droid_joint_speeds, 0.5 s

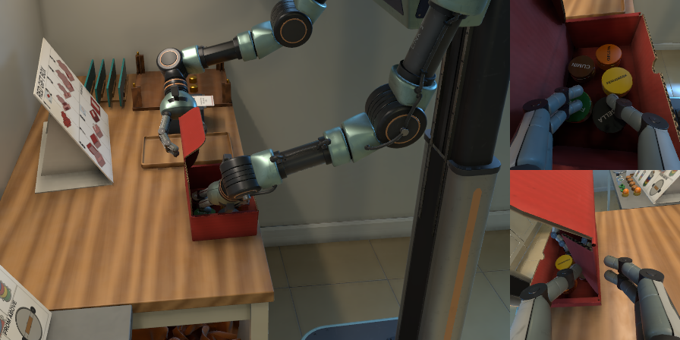R joints 27 9 48 62 -89 -13, 526 -133 133, -4 82 -57, 100 0 -6, 30, tips 0 -27 146, 12 20 146, -12 21 147. L joints 7 -9 65 38 -68 -16, 457 -3 46, 12 -70 -71, -99 -1 -15, 33, tips 0 25 146, 12 -25 147, -12 -26 147. Torso joints 915. Base. Camera 572 1205 834, -14 -86 -50, -99 16 0

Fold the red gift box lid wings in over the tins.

[0.02, -0.01, -0.03, -0.01, 0.01, -0.01, 0.83, 0.000, 0.000, 0.000, 0.000, -0.012, 0.000, 0.000, -0.014, 0.000, 0.00, 0.00, 0.01, 0.00, 0.00, 0.00, 0.68, 0.000, 0.004, 0.000, 0.000, 0.000, 0.000, 0.000, 0.002, -0.001, 0.000, 0.000, 0.000, 0.000]
